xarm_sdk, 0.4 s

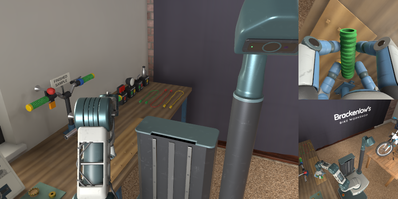R -328 -395 892, 0 -21 -98, -13 -97 21, 45, tips 0 -33 157, 31 0 157, 0 31 157, -34 0 156. Base. Camera 384 158 1570, -83 -36 -42, -39 92 -2
arm.set_servo_cartesian([-327.6, -394.5, 891.5, 168.0, -1.4, -7.5])
arm.set_gripper_position(238)
arm.move_thumb(0.0, -32.6, 156.9)
arm.move_index(31.3, 0.0, 157.4)
arm.move_middle(0.0, 31.3, 156.7)
arm.move_ring(-33.9, 0.0, 156.4)
base.move(0.0, 0.0, 0.0)

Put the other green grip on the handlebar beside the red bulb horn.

arm.set_servo_cartesian([-308.3, -423.8, 905.5, 167.2, 4.3, 17.0])
arm.set_gripper_position(161)
arm.move_thumb(0.0, -29.6, 155.9)
arm.move_index(27.3, -1.0, 155.4)
arm.move_middle(0.0, 28.7, 155.9)
arm.move_ring(-29.9, -1.0, 155.4)
